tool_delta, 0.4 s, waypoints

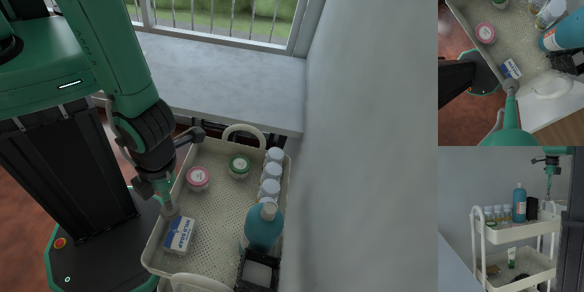R -81 520 262, 3 100 3, 74 -1 -67, 40. Camera 1388, 4 75 66, 100 -5 0

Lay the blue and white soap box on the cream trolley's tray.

R509502612500496500500
